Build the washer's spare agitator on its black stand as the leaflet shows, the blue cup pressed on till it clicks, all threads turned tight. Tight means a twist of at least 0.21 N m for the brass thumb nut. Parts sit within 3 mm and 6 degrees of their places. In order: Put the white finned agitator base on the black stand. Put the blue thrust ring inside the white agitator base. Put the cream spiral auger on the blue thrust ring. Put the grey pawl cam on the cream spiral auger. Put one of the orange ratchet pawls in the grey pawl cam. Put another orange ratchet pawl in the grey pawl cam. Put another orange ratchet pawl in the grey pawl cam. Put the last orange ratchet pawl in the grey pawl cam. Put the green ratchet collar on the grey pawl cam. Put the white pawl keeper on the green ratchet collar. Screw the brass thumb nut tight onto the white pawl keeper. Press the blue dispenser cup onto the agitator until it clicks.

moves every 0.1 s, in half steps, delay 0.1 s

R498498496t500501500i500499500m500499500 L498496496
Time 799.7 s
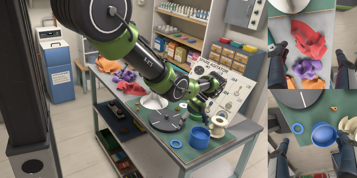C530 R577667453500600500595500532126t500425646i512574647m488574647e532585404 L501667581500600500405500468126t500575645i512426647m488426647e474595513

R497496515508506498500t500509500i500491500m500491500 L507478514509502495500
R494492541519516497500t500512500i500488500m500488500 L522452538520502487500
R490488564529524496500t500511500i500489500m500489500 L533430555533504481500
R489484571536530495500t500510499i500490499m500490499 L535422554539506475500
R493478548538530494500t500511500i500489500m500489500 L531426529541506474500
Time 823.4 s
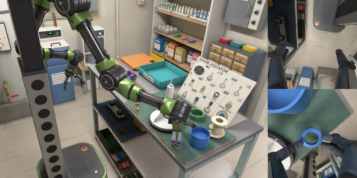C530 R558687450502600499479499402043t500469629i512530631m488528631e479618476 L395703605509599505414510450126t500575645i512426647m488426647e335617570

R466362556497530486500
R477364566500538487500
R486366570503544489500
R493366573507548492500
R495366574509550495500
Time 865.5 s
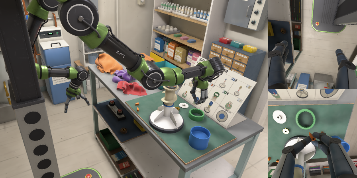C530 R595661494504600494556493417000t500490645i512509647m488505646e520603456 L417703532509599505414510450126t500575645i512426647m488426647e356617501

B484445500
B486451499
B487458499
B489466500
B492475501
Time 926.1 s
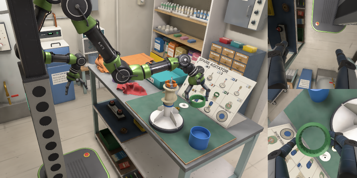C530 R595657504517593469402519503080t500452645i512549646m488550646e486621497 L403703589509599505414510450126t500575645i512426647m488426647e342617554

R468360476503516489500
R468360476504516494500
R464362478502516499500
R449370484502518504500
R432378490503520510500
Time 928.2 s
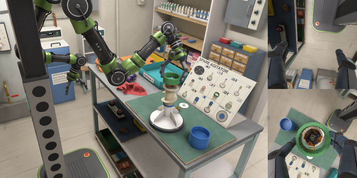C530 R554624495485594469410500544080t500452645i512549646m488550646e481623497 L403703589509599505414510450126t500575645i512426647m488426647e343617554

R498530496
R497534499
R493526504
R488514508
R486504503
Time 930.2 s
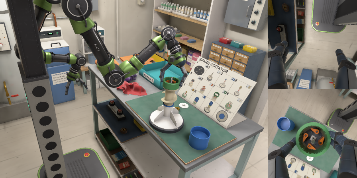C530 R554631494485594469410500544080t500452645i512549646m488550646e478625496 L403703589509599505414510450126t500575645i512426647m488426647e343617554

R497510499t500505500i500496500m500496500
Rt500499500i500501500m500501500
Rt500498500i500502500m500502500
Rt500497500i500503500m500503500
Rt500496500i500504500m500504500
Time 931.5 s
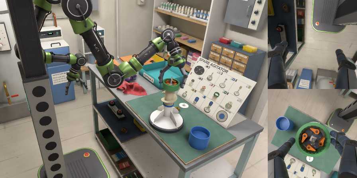C530 R554633494485594469410500544095t500443645i512555646m488556646e477625496 L403703589509599505414510450126t500575645i512426647m488426647e343617554

R510460537505496506500t500513500i500488500m500487500
R520476564510492511500t500513500i500488500
R528506585513490516500t500513500i500488500m500488500
R532532594514488518500t500513500i500488500m500488500
R539554588515488517500t500512500i500488500m500488500
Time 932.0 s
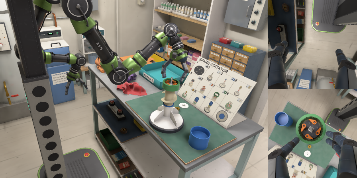C530 R557628503481594472409494541070t500457645i512544646m488544646e484622500 L403703589509599505414510450126t500575645i512426647m488426647e343617554

R546566577516488514500t500512500i500488500m500488500
R553576563519488511500t500512500i500488500m500488500
R557584554519490506500t500512500i500488500m500488500
R560586548521490501500t500501500i500499500m500499500
R560588546521490496500t500508498i500493499m500493499
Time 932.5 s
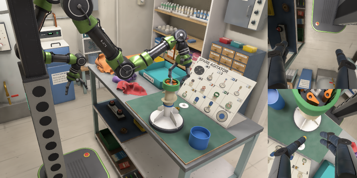C530 R566641519473594480407480532035t500475645i512527647m488527647e491617504 L403703589509599505414510450126t500575645i512426647m488426647e342617554

R559588544522490491500t500503500i500497500m500497500
R556592543521492489500t500508498i500493498m500493498
R552594541519494484500t500517494i500486496m500486496
R549598538517496480500t500501500i500498500m500498500
R542600534516496478500t500508497i500492498m500492498
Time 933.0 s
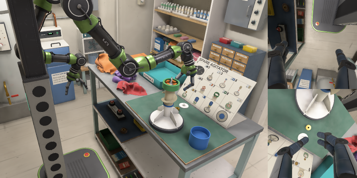C530 R578659528478597491405480523018t500484643i512519645m488519645e495614505 L403703589509599505414510450126t500575645i512426647m488426647e342617554

R539598532514496479500t500490504i500505502m500505502
R533584526512498480500i500504502m500504502
R526566520509498482500
R515542512
hold
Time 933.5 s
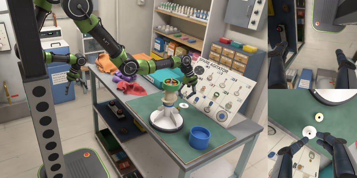C530 R587679535491600500402491520022t500480645i512519646m488519646e495614506 L403703589509599505414510450126t500575645i512426647m488426647e342617554

R501506502503500496500
hold
hold
hold
R502524499
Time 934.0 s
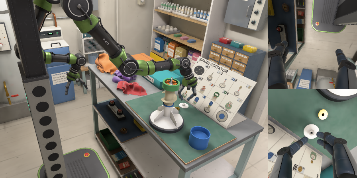C530 R588681536493600501402493519023t500479645i512520647m488519647e495614506 L403703589509599505414510450126t500575645i512426647m488426647e342617554

R504548498
R504560498
R502554499
R499536498
hold
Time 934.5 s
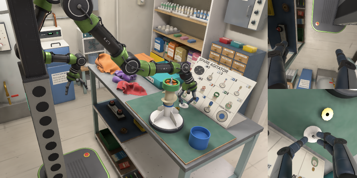C530 R589689536493600501402492519023t500479645i512520647m488519647e498612507 L403703589509599505414510450126t500575645i512426647m488426647e342617554

hold
Rt500503501i500496500m500496500
Ri500495500m500495500
R497504499500500500500t500504501i500495500m500495500
Rt500505500i500499500m500495500
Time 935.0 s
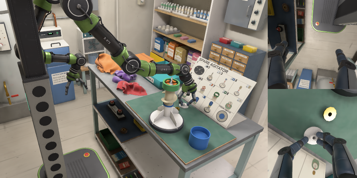C530 R589690536494600501402493519019t500482645i512518647m488516647e498611507 L403703589509599505414510450126t500575645i512426647m488426647e343617554

Rt500505500i500500499m500499500
Rt500505500
Rt500505500
Rt500505500
Rt500505500
Rt500501499m500498499
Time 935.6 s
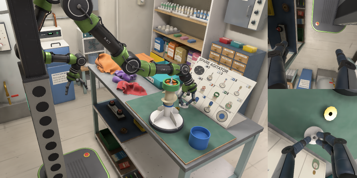C530 R589690536494600502402494519012t500489646i512520647m488516647e498611507 L403703589509599505414510450126t500575645i512426647m488426647e343617554

Rt500503498i500496499m500495498
Rt500506497i500493498m500492498
R495504498t500507497m500493498
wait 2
R494474492
R490444485500500500500
R486408473501500497500
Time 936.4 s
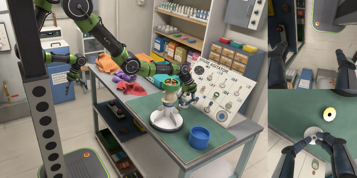C530 R589688535494600501402493520010t500489645i512518646m488514647e496613506 L403703589509599505414510450126t500575645i512426647m488426647e342617554

R480388461502500495500
R475376452
R473372447502500495500
R473372444
R473372444
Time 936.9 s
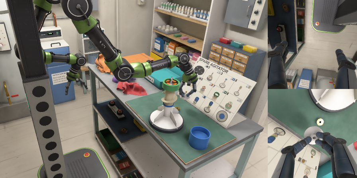C530 R585664526498600503402497520010t500489645i512518646m488514647e488620500 L403703589509599505414510450126t500575645i512426647m488426647e342617554

R473374444
R473372442500500500500
R473372442
R470372441
R464376442
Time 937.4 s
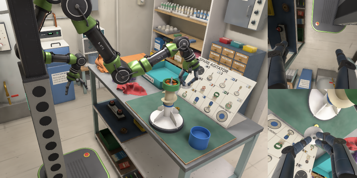C530 R580639515498600503402498520010t500489645i512518646m488514647e488620496 L403703589509599505414510450126t500575645i512426647m488426647e343617554

R455380442497500504500
R443386442
R429396440498498505500
R413422437499498507500
R402452436499500507500
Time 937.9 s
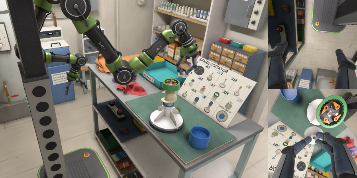C530 R568617503497600502402496519010t500489645i512518646m488514647e490619493 L403703589509599505414510450126t500575645i512426647m488426647e343617554

R407484442499500507500
R423506454498500505500
R450512472
R473508487
hold
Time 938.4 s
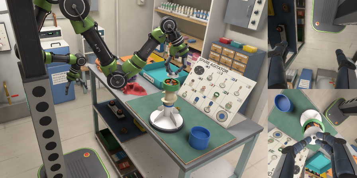C530 R555617494494600502402494519010t500489645i512518646m488514647e484623490 L403703589509599505414510450126t500575645i512426647m488426647e343617554

hold
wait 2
R497500499
R498502501
R499504503
R499506503
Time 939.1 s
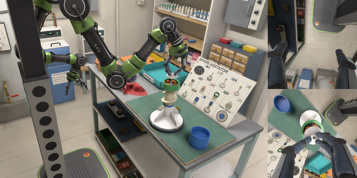C530 R554617494493600501402493519010t500489645i512518646m488514647e483624489 L403703589509599505414510450126t500575645i512426647m488426647e343617554

R499510503
R498512501
R497512499
R497510499
R497508499
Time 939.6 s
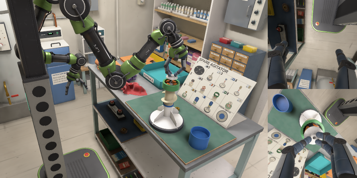C530 R555619495493600501402493519010t500489645i512518646m488514647e481624489 L403703589509599505414510450126t500575645i512426647m488426647e343617554

hold
hold
hold
hold
R497510499t500512495i500488496m500489496
R497524499t500522488i500480491m500481491
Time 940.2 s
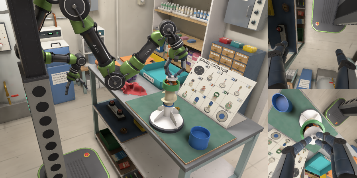C530 R555620495493600501402493519010t500489645i512518646m488514647e481625489 L403703589509599505414510450126t500575645i512426647m488426647e343617554

R497532499t500527484i500476489m500477489
R496536500t500518490i500484493m500487494
R494528501t500497502i500506503m500501501
Rt500487507i500515506m500507503
Rt500483506i500518506m500511503
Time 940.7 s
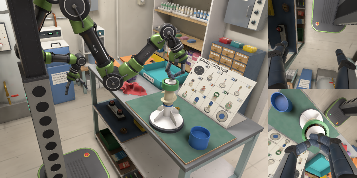C530 R555625494494600501402494519000t500502638i512501639m488504643e478626489 L403703589509599505414510450126t500575645i512426647m488426647e343617554

Rt500479506i500518505m500515503
Ri500517506m500516504
Rt500490502i500520507m500518505
Ri500522508m500519506
R490504503t500495501i500528508m500524506
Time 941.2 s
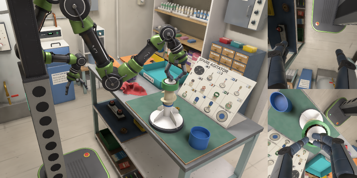C530 R556625494494600502402494519010t500481644i512508641m488508642e478626489 L403703589509599505414510450126t500575645i512426647m488426647e343617554

R491484509t500492501i500535507m500530505
R495466521499500503500i500538506m500532505
R502478553498500510500i500538504m500530503
R521496584497500513500i500503500m500501500
R528528607498500517500i500487499m500489499
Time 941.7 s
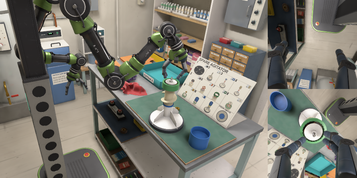C530 R555622497492600501402492519051t500473646i512543648m488539648e481625490 L403703588509599505414510450126t500575645i512426647m488426647e342617554

R534548615495500516500i500482499m500486499
R535562612494504514500i500487499m500491499
R538572604493508513500
R542586582494518510500
R548600558494526505500m500499500
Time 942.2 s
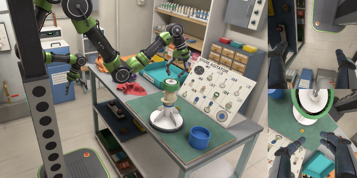C530 R562631519481598498404482522039t500473646i512528647m488528647e487620500 L403703589509599505414510450126t500575645i512426647m488426647e343617554

R552612536494536501500m500499500
R553618524495540494500
R542624508498540487500
R529628496501540484500
R515630481503538480500
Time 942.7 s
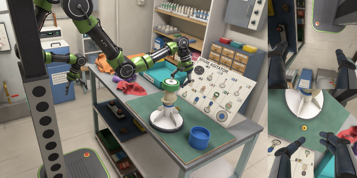C530 R572654528479598498412482543038t500473646i512527647m488527647e491617504 L403703589509599505414510450126t500575645i512426647m488426647e342617554

R505626475504538478500
R500610473504532478500
R497586477504524482500
R499554485503516487500
R498528492
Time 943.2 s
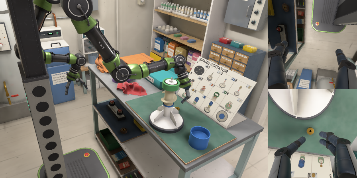C530 R575677524492600504423491563038t500473646i512527647m488527647e485621501 L403703589509599505414510450126t500575645i512426647m488426647e342617554

hold
hold
hold
hold
R497522499
R499546498
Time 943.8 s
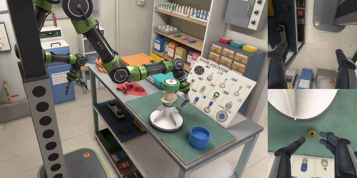C530 R575681523495600505425493566038t500473646i512527647m488527647e484622501 L403703589509599505414510450126t500575645i512426647m488426647e342617554

R499558498
R499554498
R499536498
hold
hold
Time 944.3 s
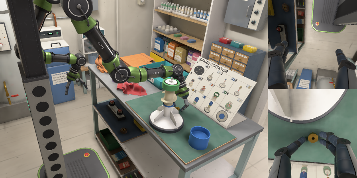C530 R575691523495600505425493566038t500473646i512527647m488527647e485621501 L403703589509599505414510450126t500575645i512426647m488426647e342617554

Rt500505500i500495500m500496500
Rt500511500i500488500m500488500
Rt500504499i500497499m500497499
Rt500508497i500494498m500494498
Rt500510496i500493497m500493497
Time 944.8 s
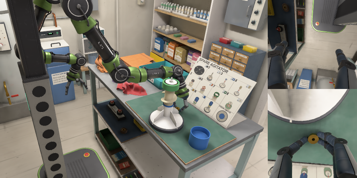C530 R575691523495600505425493566025t500479645i512521647m488521647e485621501 L403703589509599505414510450126t500575645i512426647m488426647e343617554

hold
hold
Ri500493498m500493498
hold
hold
R495466512500494500500
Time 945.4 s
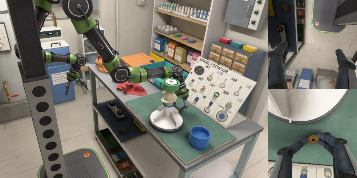C530 R575692523495600505425493566021t500482644i512519646m488520646e485621501 L403703589509599505414510450126t500575645i512426647m488426647e342617554

R491434527500486500500
R487406554500474500500
R480394575500462500500
R476392593500454500500
R473392601500450500500
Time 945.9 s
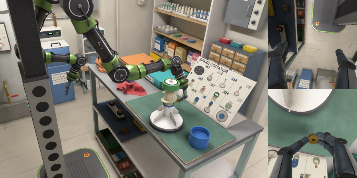C530 R572675534494600504414493551021t500482644i512519646m488519646e483622503 L403703589509599505414510450126t500575645i512426647m488426647e342617554

R475392605500450500500
R475392605500452500500
R475392605501456502500
R473392604501458502500
R473392604501460502500
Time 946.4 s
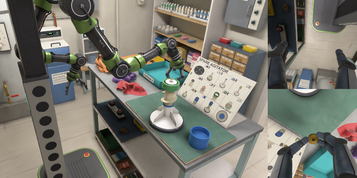C530 R568654555494600501402493521021t500482644i512519646m488519646e484618512 L403703589509599505414510450126t500575645i512426647m488426647e342617554

R473392604500460500500
R474392603500458500500
R475392605500458500500
R474392603500454500500
R473392604501452502500
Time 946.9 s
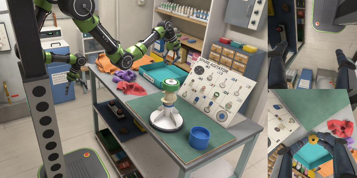C530 R563632576493600499401493491021t500482644i512519646m488519646e489611524 L403703589509599505414510450126t500575645i512426647m488426647e342617554

R474392603501450502500
R475394600503450501500
R478408588502456499500
R481424568502466499500
R486452543500478500500
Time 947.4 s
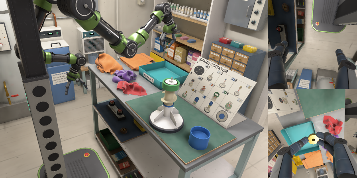C530 R558613596494600497408493460021t500482644i512519646m488519646e493599536 L403703589509599505414510450126t500575645i512426647m488426647e342617554

R492474520
hold
hold
hold
R499498498502500499500
hold
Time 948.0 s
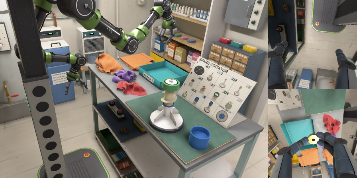C530 R557610598494600496411493456021t500482644i512519646m488519646e494597538 L403703589509599505414510450126t500575645i512426647m488426647e342617554

hold
B499498500
B495493500
B490485500
B485476500
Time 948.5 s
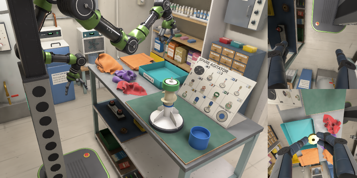C530 R557610597494600497411493456021t500482644i512519646m488519646e493597534 L403703587509600505414510450126t500575645i512426647m488426647e342617550

B480468500
B476462500
B472456500
B469451500
B467447500
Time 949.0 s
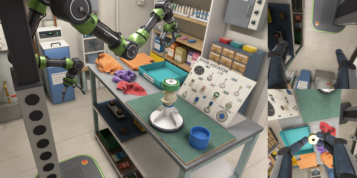C530 R556610572494600497411493456021t500482644i512519646m488519646e492597509 L402703563509599505414510450126t500575645i512426647m488426647e341617525

B465445500
B463443500
B463442500
B464443500
B465445500
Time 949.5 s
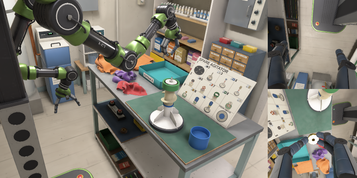C530 R555610536494600497411493456021t500482644i512519646m488519646e491597472 L400703526509599505414510450126t500575645i512426647m488426647e340617488

B467447500
B469451500
R498498501 B472457500
B476463500
B481470500
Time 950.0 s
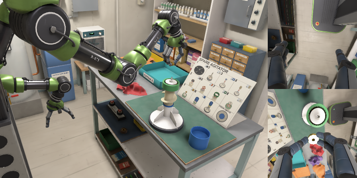C530 R554610504494600497411493456021t500482644i512519646m488519646e490597442 L399703495509599505414510450126t500575645i512426647m488426647e339617458

B486477500
B491485500
B496493500
hold
hold
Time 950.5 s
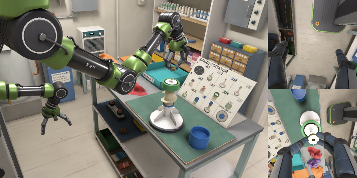C530 R554610493494600497411493456021t500482644i512519646m488519646e490597434 L399703484509599505414510450126t500575645i512426647m488426647e339617450

hold
hold
R496496493500500500500
hold
hold
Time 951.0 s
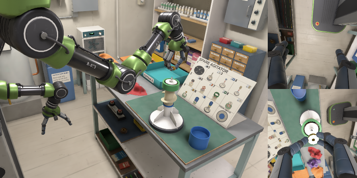C530 R553610495494600497411493456021t500482644i512519646m488519646e490597434 L399703485509599505414510450126t500575645i512426647m488426647e339617450

hold
hold
R500518500
R500536500
R499546498
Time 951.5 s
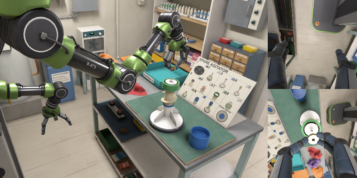C530 R554611495494600497411493456021t500482644i512519646m488519646e490598434 L399703485509599505414510450126t500575645i512426647m488426647e339617450

R499542498
R499528498
hold
R499504498
R499500498
